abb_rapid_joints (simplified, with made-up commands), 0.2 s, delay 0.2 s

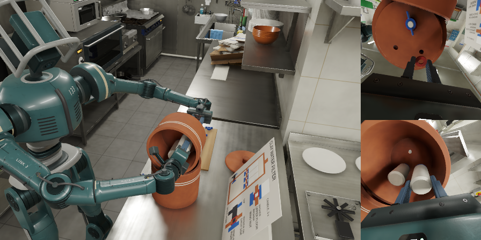R joints 70 0 -71 49 -35 60 -150, 515 192 285, -25 96 -11, 39 20 90, 48. L joints 25 66 -26 69 -14 85 84, 466 376 282, 26 -96 10, 97 26 -1, 28. Torso joints 488. Base. Camera 923 -566 919, -42 75 -51, 86 51 4
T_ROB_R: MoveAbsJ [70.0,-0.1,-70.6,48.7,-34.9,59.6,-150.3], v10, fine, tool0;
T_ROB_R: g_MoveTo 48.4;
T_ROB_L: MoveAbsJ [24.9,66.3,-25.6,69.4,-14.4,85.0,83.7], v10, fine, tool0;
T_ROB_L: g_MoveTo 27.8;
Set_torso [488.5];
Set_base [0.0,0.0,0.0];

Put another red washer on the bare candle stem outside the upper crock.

T_ROB_R: MoveAbsJ [69.9,-1.6,-70.7,47.9,-35.1,58.9,-150.5], v30, fine, tool0;
T_ROB_R: g_MoveTo 38.8;
T_ROB_L: g_MoveTo 0.3;
